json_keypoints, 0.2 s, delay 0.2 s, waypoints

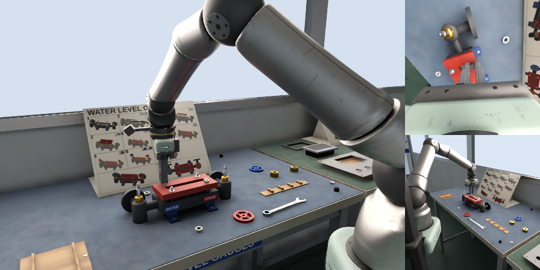R 527 -283 946, 0 0 -100, 39 -92 0, 12. Camera 321 473 1262, 12 -96 -24, -99 -12 0
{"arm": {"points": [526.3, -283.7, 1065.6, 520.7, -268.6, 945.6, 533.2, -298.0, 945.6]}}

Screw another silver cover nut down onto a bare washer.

{"arm": {"points": [526.6, -283.5, 1064.5, 526.8, -262.6, 944.6, 527.2, -303.7, 944.5]}}
